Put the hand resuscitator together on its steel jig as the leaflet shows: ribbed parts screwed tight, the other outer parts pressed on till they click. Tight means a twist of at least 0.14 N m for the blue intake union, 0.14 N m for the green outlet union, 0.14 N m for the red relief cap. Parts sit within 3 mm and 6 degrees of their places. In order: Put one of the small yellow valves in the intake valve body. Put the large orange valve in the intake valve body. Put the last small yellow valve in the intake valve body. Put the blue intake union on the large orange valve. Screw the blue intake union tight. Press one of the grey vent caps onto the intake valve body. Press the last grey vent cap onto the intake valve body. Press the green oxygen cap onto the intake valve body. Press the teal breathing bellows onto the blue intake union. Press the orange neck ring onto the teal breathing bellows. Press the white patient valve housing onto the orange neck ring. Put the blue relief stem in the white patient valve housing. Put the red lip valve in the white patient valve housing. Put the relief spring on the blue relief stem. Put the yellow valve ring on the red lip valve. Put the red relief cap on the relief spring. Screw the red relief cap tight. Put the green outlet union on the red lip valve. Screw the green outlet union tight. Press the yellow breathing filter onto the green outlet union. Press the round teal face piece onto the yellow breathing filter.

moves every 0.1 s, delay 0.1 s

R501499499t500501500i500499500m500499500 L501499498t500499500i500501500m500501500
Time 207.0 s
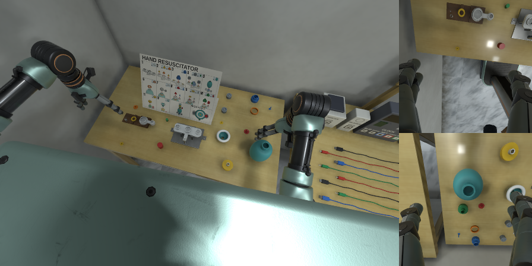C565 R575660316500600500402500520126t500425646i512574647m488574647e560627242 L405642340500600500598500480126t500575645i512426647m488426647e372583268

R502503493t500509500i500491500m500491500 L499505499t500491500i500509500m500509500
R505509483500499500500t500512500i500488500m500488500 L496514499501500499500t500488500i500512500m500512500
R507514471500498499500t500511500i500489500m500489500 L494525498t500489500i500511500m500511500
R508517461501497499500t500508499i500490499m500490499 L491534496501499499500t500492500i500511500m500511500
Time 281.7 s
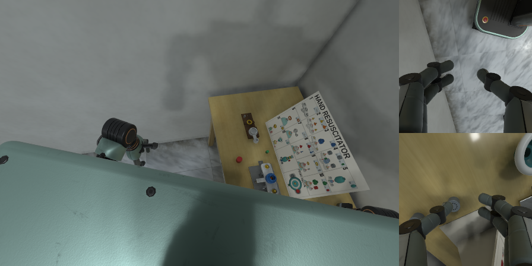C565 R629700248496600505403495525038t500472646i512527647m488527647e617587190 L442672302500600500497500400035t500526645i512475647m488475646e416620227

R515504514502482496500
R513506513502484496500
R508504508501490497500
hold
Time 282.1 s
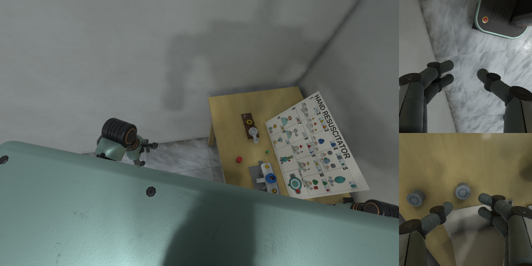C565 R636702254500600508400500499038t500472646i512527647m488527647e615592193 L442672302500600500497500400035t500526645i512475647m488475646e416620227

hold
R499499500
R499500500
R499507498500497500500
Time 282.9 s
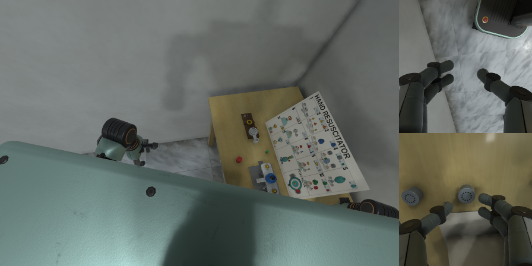C565 R637707254500600508401501489038t500472646i512527647m488527647e611598194 L442672302500600500497500400035t500526645i512475647m488475646e416620227

R500517501
R500514501
R499509501
R499504500
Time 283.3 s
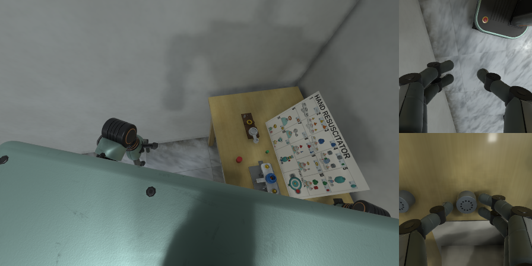C565 R637715254500600509401502486038t500472646i512527647m488527647e607604197 L442672302500600500497500400035t500526645i512475647m488475646e416620227

hold
hold
hold
hold
Rt500505500i500495500m500495500
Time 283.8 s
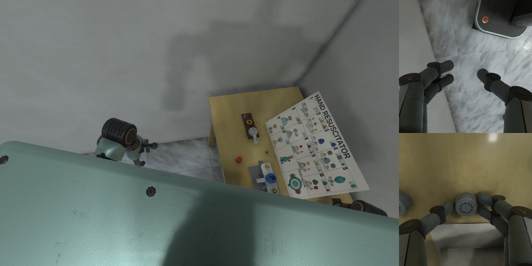C565 R637716254501600509401502486038t500472646i512527647m488527647e606605198 L442672302500600500497500400035t500526645i512475647m488475646e416620227

Rt500506500i500494500
Rt500506500i500494500m500495500
Rt500506500i500494500m500495500
Rt500501500i500499500m500495500
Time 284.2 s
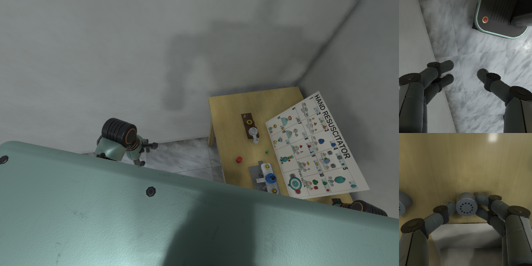C565 R637716254501600509401502486027t500478646i512522647m488522647e606605198 L442672302500600500497500400035t500526645i512475647m488475646e416620227

Rt500506498i500495498m500496499
Rt500516493i500487495m500489496
Rt500523490i500482494m500484494
R500498500t500518493i500486496m500488496
R503490500i500486495
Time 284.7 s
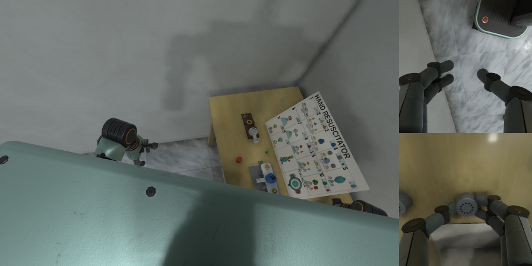C565 R637716254501600509401502486023t500480645i512521646m488520646e606605197 L442672302500600500497500400035t500526645i512475647m488475646e416620227

R504481499500500499500i500485495m500488496
R498472498500499499500
R487467498499498501500
R470470497498495502500
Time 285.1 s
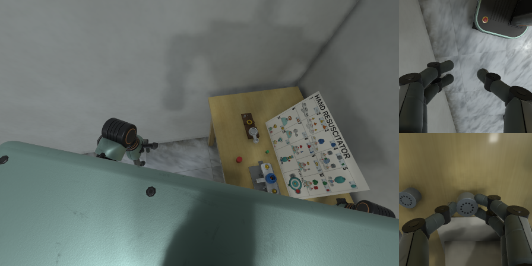C565 R637709254502600509401503485023t500480645i512521647m488520646e610599194 L442672302500600500497500400035t500526645i512475647m488475646e416620227

R456478496498492503500t500519492i500484494m500486495
R448486494498490503500t500521491i500482493m500484494
R447489495499491503500t500523490i500480493m500482493
R446490500500493502500t500521491i500482493m500484494
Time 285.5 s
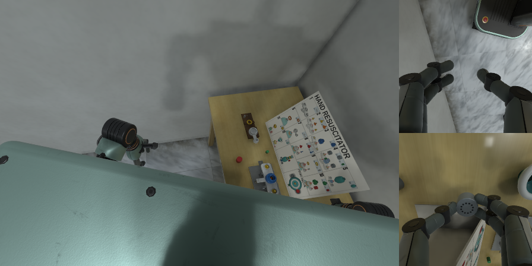C565 R621700252498600506403500475023t500480645i512521647m488519646e613591188 L442672302500600500497500400035t500526645i512475647m488475646e416620227

R447489507500495501500t500516494i500486495m500488496
R452488518501500499500
R457488529502504498500t500517494
R463488537501508498500
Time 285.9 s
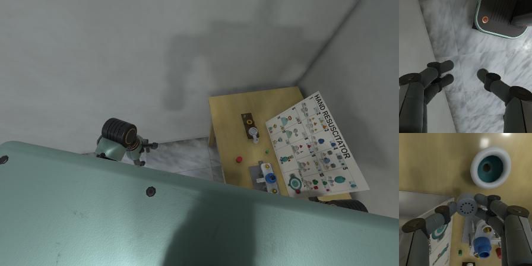C565 R600695255497600507405499469023t500480645i512521646m488519646e602597183 L442672302500600500497500400035t500526645i512475647m488475646e416620228

R468488540501510498500
R474490537501510499500
R480492530500508500500
R489498516500505500500
